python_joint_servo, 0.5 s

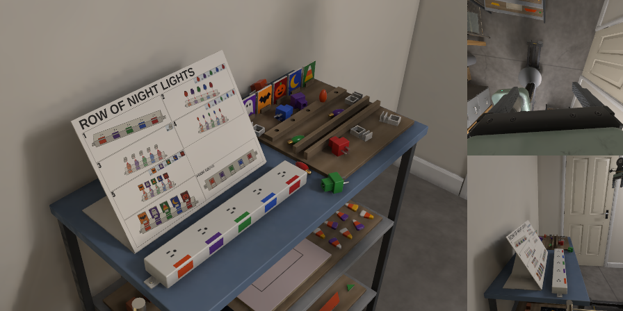R joints 39 16 -3 53 1 112 -41, 389 -301 1389, 0 0 -100, 0 -100 0, 110. Torso joints 539. Base. Camera 681 997 1703, 40 -69 -61, -86 -50 0
arm.servo_j([0.675, 0.275, -0.055, 0.920, 0.015, 1.946, -0.722])
arm.gripper.move(0.110)
torso.move(0.539)
base.move(0.000, 0.000, 0.000)

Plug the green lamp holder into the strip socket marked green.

arm.servo_j([0.676, 0.275, -0.055, 0.920, 0.016, 1.947, -0.722])
base.move(0.155, -0.037, 0.077)
